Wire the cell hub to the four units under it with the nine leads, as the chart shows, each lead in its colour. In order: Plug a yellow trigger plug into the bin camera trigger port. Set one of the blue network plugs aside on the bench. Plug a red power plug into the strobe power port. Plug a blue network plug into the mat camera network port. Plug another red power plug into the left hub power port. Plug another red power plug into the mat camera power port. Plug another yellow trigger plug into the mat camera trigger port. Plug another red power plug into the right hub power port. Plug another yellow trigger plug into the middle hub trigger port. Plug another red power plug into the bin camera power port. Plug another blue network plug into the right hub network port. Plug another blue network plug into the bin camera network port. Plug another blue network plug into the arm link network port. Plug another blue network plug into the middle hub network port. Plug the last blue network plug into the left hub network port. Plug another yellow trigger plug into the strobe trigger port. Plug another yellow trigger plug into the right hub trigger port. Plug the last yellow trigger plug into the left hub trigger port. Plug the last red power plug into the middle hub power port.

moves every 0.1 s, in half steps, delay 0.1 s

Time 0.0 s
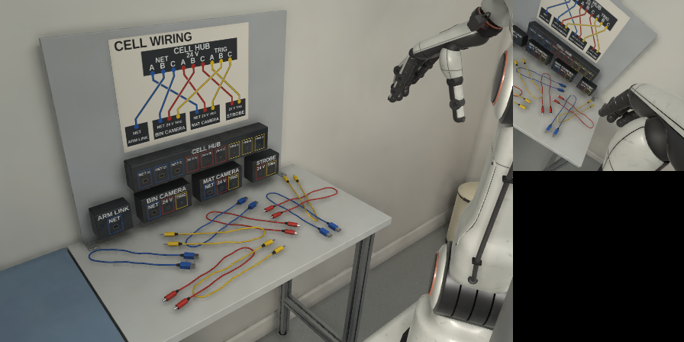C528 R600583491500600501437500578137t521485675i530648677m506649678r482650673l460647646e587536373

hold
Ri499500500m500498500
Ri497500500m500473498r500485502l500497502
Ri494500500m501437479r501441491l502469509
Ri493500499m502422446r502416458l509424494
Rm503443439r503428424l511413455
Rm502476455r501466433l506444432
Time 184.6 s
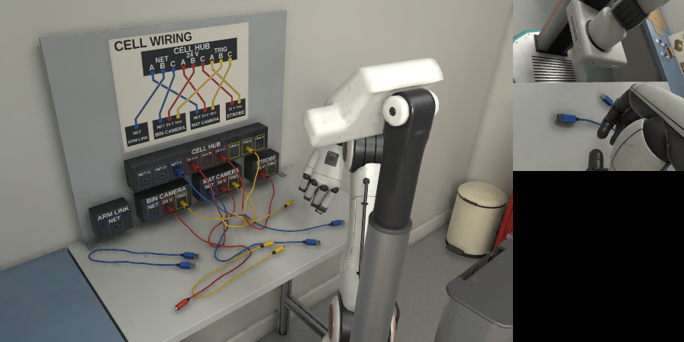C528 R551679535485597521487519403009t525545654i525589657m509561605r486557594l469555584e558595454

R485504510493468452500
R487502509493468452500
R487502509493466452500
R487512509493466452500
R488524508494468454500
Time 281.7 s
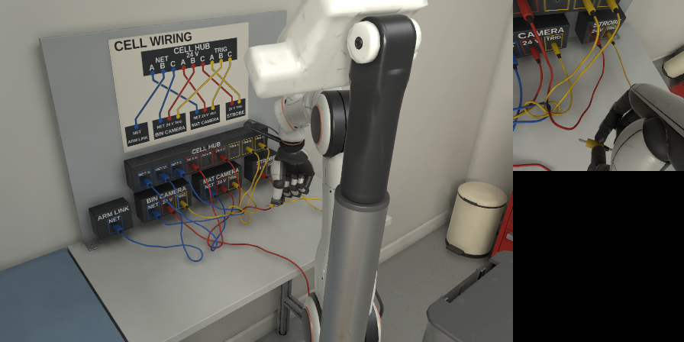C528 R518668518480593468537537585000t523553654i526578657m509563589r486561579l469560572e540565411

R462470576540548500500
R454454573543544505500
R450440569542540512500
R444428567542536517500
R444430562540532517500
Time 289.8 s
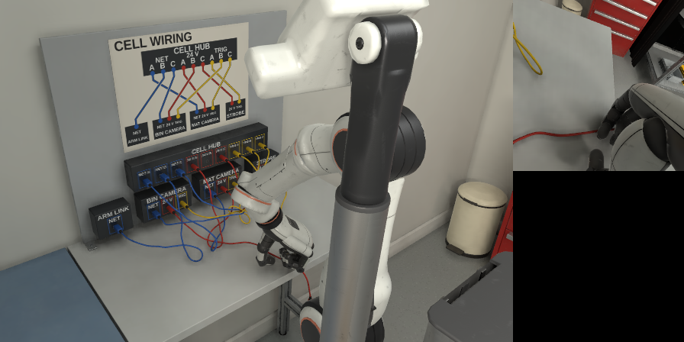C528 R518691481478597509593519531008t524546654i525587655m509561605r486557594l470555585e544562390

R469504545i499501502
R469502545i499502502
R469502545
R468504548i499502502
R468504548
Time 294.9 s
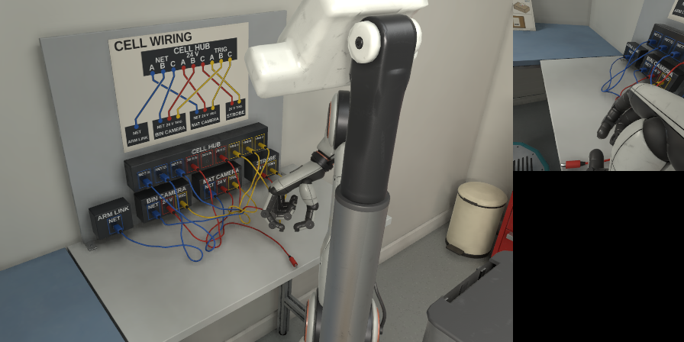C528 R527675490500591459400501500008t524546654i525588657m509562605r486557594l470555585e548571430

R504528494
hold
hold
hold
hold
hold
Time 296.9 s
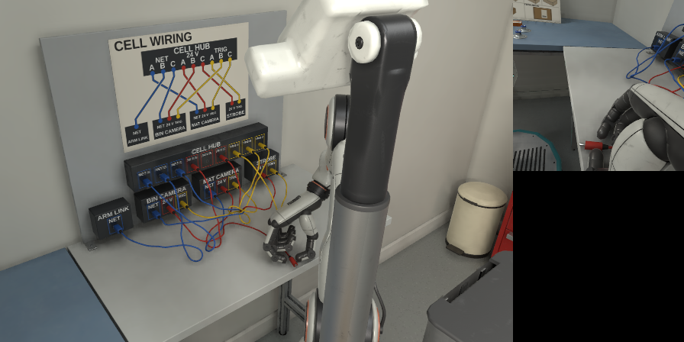C528 R529693483504591458401500489008t525546654i525588656m509562605r486557594l470555585e549575436

Ri500495500
Rt499503500i500495500
Ri500495500
Rt499503500i501495500
Rt499500499i500499499
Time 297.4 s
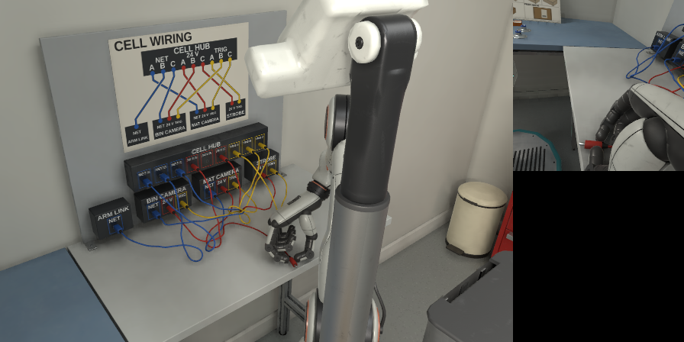C528 R529693483504591458401500489000t525550655i526581657m509561605r486557594l470555585e549575436

Rt500503498i501497498m500500497r500501497l500501497
Rt500506497i501494496m500499495r500500496l501500496
Rt500507497i501493496r500500496l501501496
R501496497t500508497i501493497m500500495r500500496l501501496
R501488497m500500495r500500496l501501496
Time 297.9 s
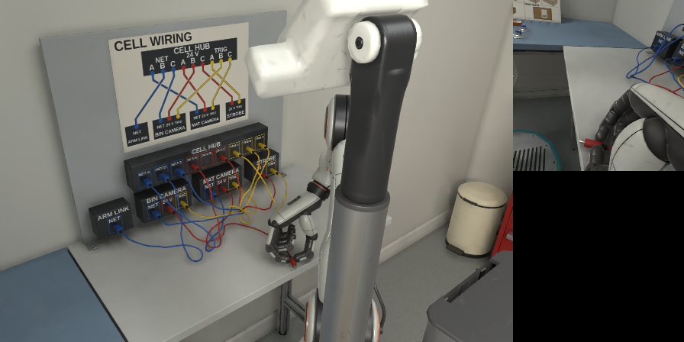C528 R529693483504591458401500489000t526551653i526579655m509561601r486557590l470556581e549575436

R500478500t500507498i501495499r500501496
R500470500t500504499i500497500m500500496r500501496l500501497
R500462500t500503499i500498499m500500496r500501496l500501497
R499454498m500500496r500501496l500501497
R499462498i501497498m500501497l500501497
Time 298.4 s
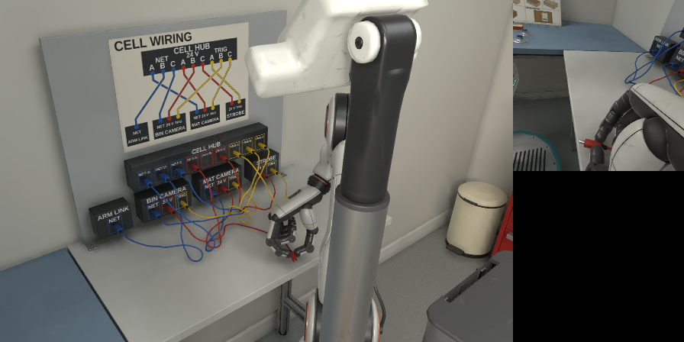C528 R529685483504591459401500489000t525551654i526579656m509561594r486558583l470558575e548572432

Rt500504498i501496498m500501497r499501498
R500496500t500505498i501495498m500502498r499502498
Rt500503499i500497499m500502498l500501499
Rr500502499
R501500497
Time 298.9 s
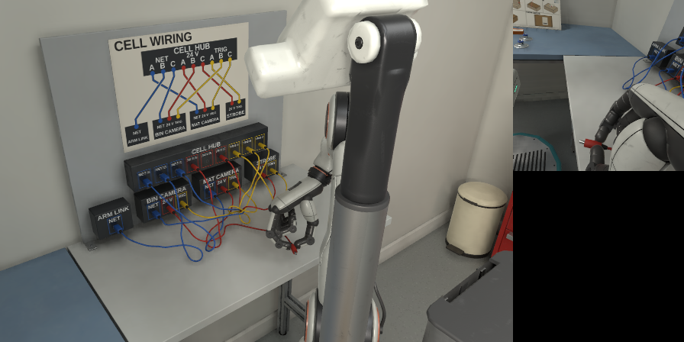C528 R529682483504591458401500489000t525551654i526579656m509563590r486560580l469559573e548572431

R494488505499512498500t501506497i501495497m500500501r500500501l501499501
R482468518499536498500t501509495i502491495
R476452528499554498500t501511495i502490495r499500500
R476448528499560498500t501513494i502488494l500500499
R474448529502560499500t502515493i503487493m500500499r500501498l500501499
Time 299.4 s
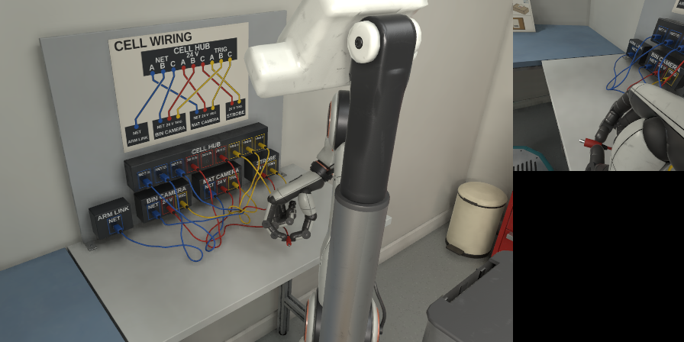C528 R524675487494590457402501518000t525552654i526579656m509564590r486560581l469559573e548568423

R473450527502560499500t502517491i503485491
R473448527501560497500t502519490i503482490r500501499
R473448525501560497500t502521488i503480488
R471448526504560498500
R473450525504560498500t503523487i503479487
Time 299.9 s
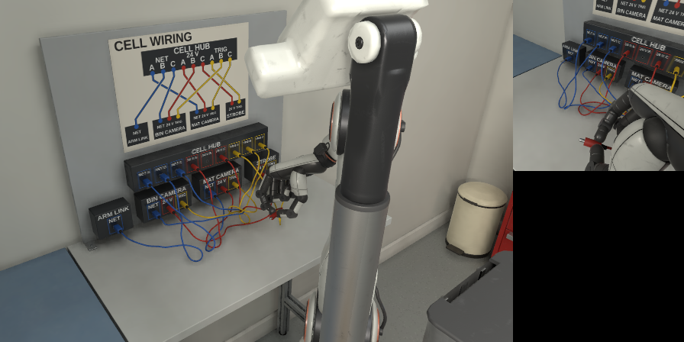C528 R517662495475590464423504563000t526552654i528578656m509564589r486561580l469560572e546564408

R473450525503558496500
R470448525501560497500
R472448524501558497500
R475454522503552496500
R476462519503546496500
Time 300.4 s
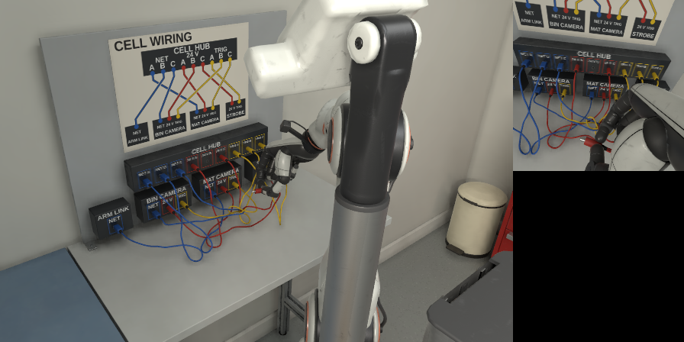C528 R508648504461590483472506596000t526553654i526578656m509564589r486561580l469560572e543562384

R476472519503542496500
R475484522501540497500
R473490523502538499500
R474494524502536499500
R473500523502534499500
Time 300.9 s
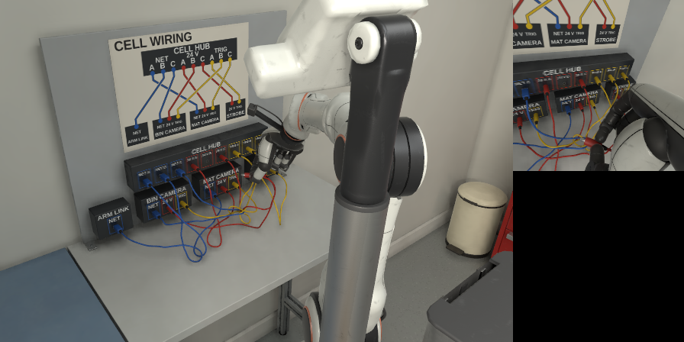C528 R501643510458591498510507599000t526553654i526578656m509564589r486561580l469560572e545563378

R473504523502534499500
R473504523501534497500
R473504525499534498500
R471506526500536500500
R469506527500538500500
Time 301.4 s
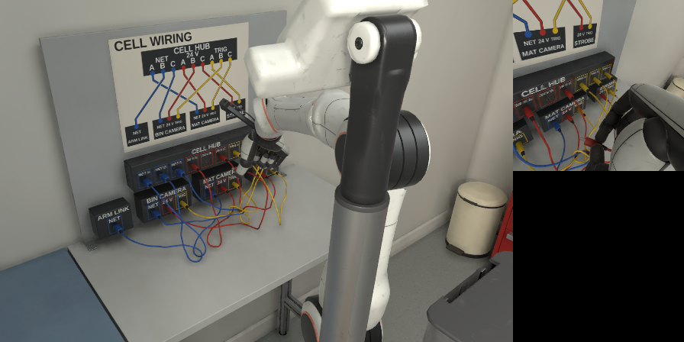C528 R493644518460591511541507591000t526553654i526578656m509564589r486561580l469560572e545562385

R463506533500544500500
R457508538500552500500
R452512543499558498500
R450512544499556498500
R450520546498542501500
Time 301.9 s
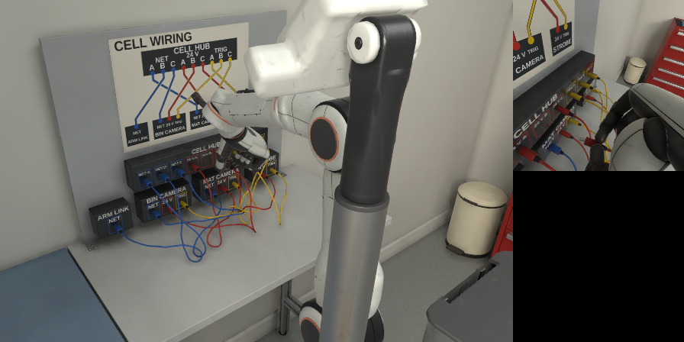C528 R484645527467591526574508567000t526553654i526578656m509564589r486561580l469560572e537563400

R458530544498524501500
R470528538500512500500
R480520526
R490510512
hold
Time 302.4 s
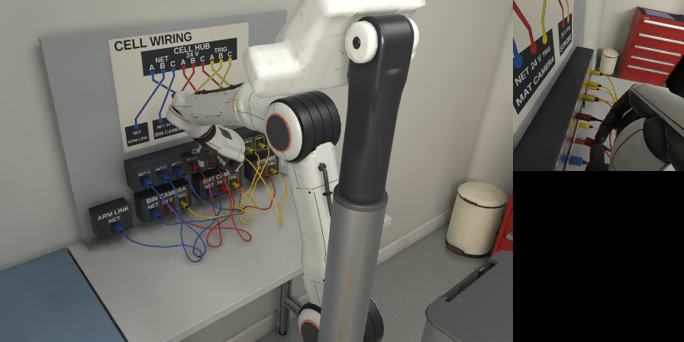C528 R474652538474591532588508548000t526553654i526578656m509564589r486561580l469560572e523568417

Rt503519490i504482490m500501499r500501499l500500499
Rt502515492i503486493m500501497r500502498l500501498
Rt501511495i502490496
Rt501510495i502491496m500500499r499500499l501500500
Rm500500501
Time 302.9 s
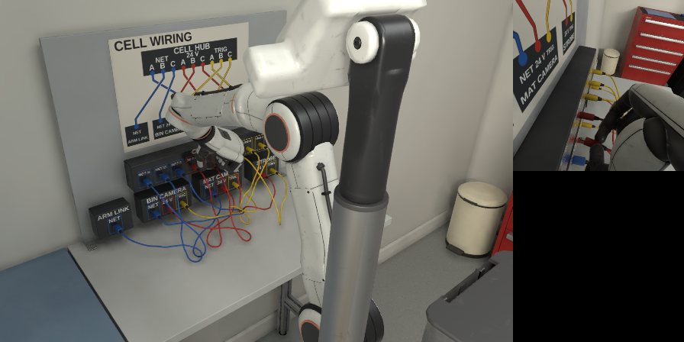C528 R473652539474591532587508548000t526553654i527578657m509565587r486563578l468561570e523569418

R504498498
hold
hold
hold
R500498500500492500500
R501500502500486500500
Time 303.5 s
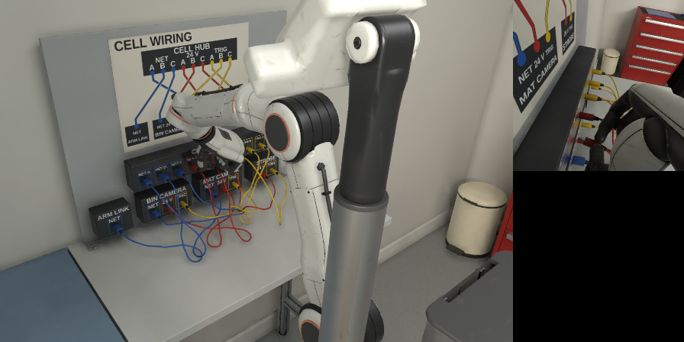C528 R474653539474591532587508549000t526553654i527579657m509565588r485562578l468560571e524568417

R503502501502484499500t501512494i501489494m500499501r500500501l501500501
R503500501502484499500t501511494
R503498501500490500500t501513493i502488493
Rt502515492i503486492
Rt502515493r500500499
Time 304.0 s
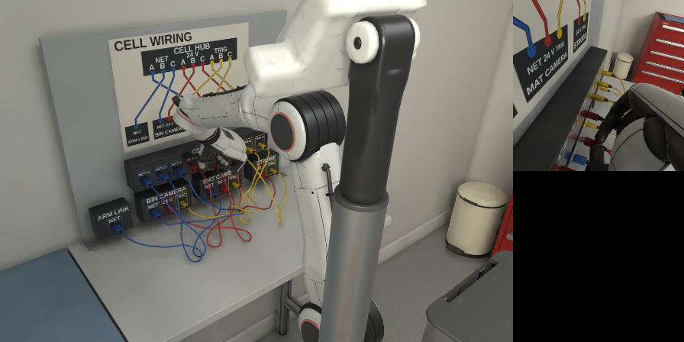C528 R473653539471591529581507559000t526553654i526578657m509564589r485562579l469560572e525568416

Rt501510495i502490495m500501499
Rm500501500
hold
R500500500500496500500
R499500503500492500500
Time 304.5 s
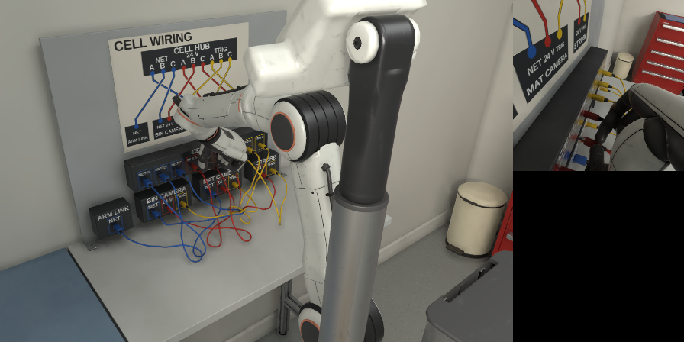C528 R473653540470591529580508559000t526552654i526578657m509565588r485562579l469560572e526568416

R498498505
R496498506
R496498506
R496498505
R497500504m500499500
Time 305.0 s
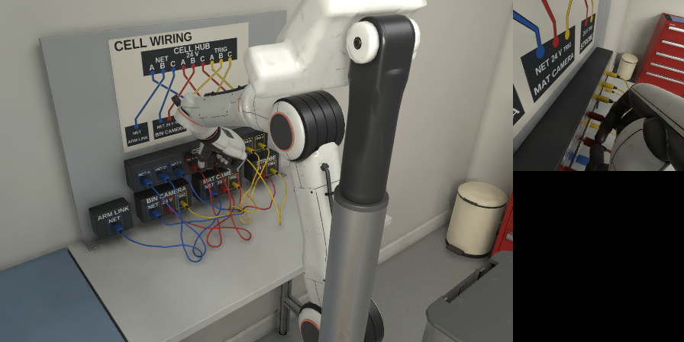C528 R472653541470591528578507562000t526552654i526578657m509565589r485562579l469560572e525568417

R497500504t501512494i502489494
R499498503t502514493i503487493
R499494503t502516491i503485491
Rt503519490i504483489
Rt503521489i503481488
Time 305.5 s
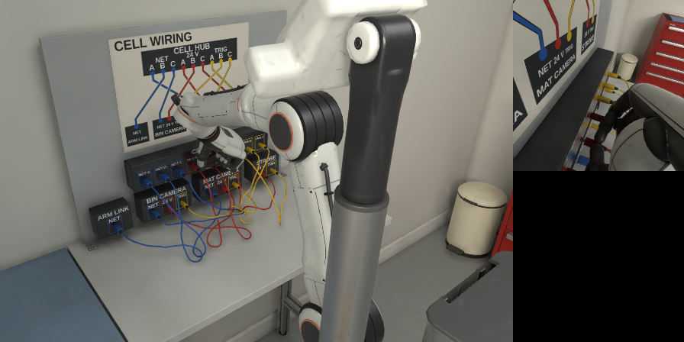C528 R472652542470591528579507561000t525552654i526578657m509564589r485562579l469560572e525568417

Rt504523487i505479486
R499498503
hold
R499496503498500496500
R499496503495500496500
R496496505
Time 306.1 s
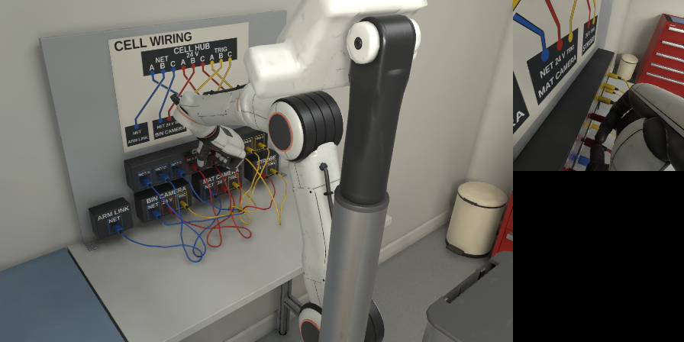C528 R472652542470592527578507562000t525553654i526578657m509564589r485562579l469560572e524568418

R493496508
R490496512
R489496513500498500500
R488498515
R488498515t504522488i505478486
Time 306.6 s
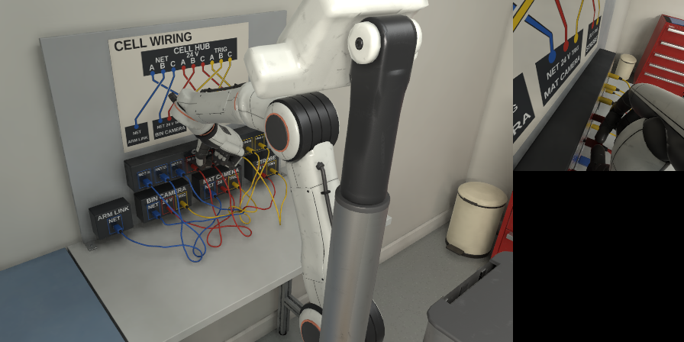C528 R471652542472592526579507561000t524553654i526579657m509564589r485562579l469560572e523569419

R490500512
hold
hold
R496500505t502512495i502488494
R501498502t501500500i500499500l500500501
Rt500499500i500501500l500500501
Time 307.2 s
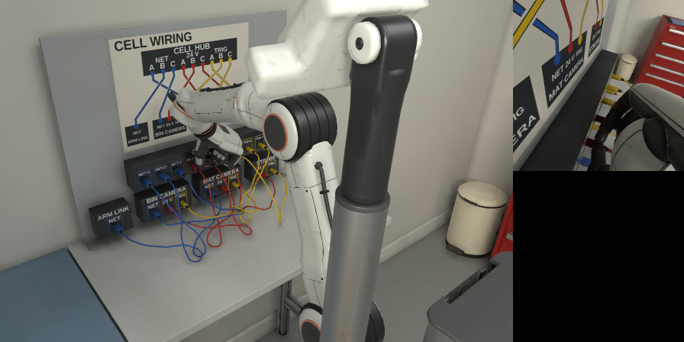C528 R470652543471592526578507562000t523553654i526579657m509564589r485562579l469560572e523570420

R500496500t500498500i500502500l501500500
R503486496t500498500i500503500l501500500
R508472489t500497500i499503500
R520462474t501494500i499508500m500499506r500498505l501497503
R534460458503500501500t501495500m500499508l500498503
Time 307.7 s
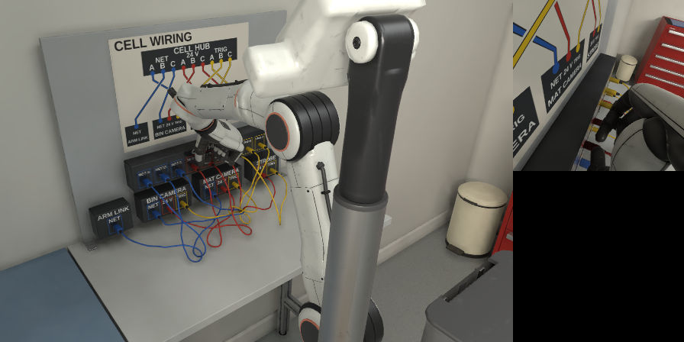C528 R471648542471592525578507562002t523549654i525582657m509564589r485561579l468560572e524569419

R553468437509500504500t501497500m500501510r500497510l500499506
R566480419513500507500m500500509r500499506l501499504
R571490412518502509500m500499508r500500505l502497505
R569496415521502510500m499500503r500500503l502498505
R562488423524500512500i500499499m499500503r500500503l501499506
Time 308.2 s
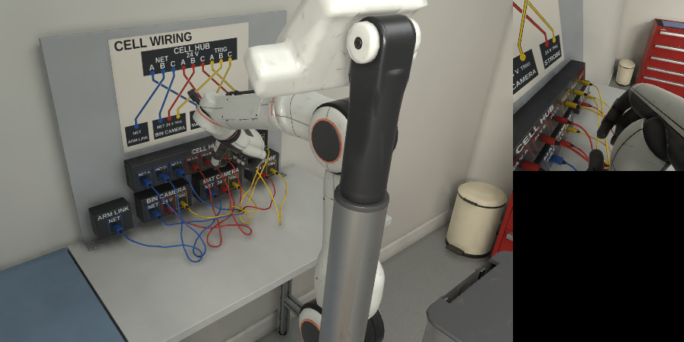C528 R488642521465585539578504562009t524545654i525589657m509562603r486559590l470555580e544562390

R550474440527500513500m500500502r500500503l500501504
R529478465518502509500r500499502l500500502
hold
Rr500499501
R499500503
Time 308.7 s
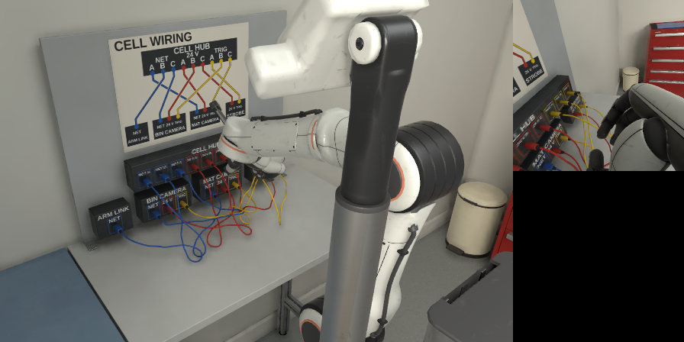C528 R495638513460576550578500562009t524545654i525588656m509562605r486557593l469555584e554564376

R500498500500500500500
hold
hold
hold
hold
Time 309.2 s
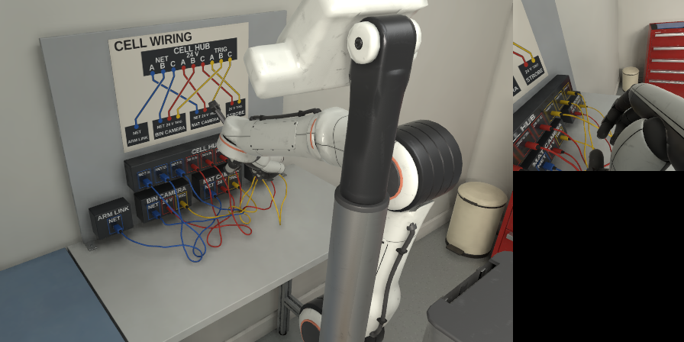C528 R495637513460576550578500562009t524545654i525588656m509562605r486557593l470555584e554564376

hold
hold
hold
hold
hold
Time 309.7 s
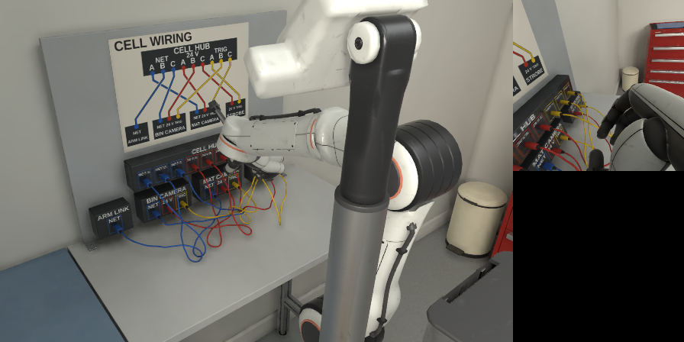C528 R495637513460576550578500562009t524545654i525588656m509562605r486557593l470555584e554564376

done
